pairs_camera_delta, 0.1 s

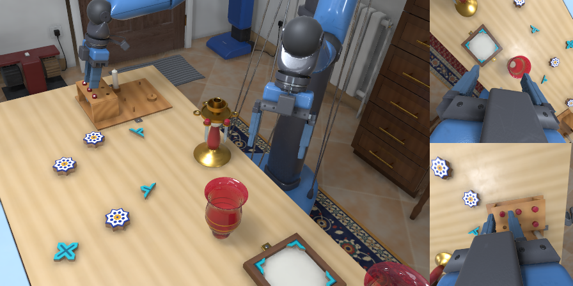R -391 -195 1265, -27 82 51, -57 -56 60, 30. L 128 5 829, -17 92 35, -96 -24 17, 94. Base. Camera 843, 7 -76 -64

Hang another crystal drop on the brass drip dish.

R: position x=-2 y=+15 z=+11 | L: position x=+0 y=+0 z=+0 | base forward=+0 left=+0 turn_left=+0.0
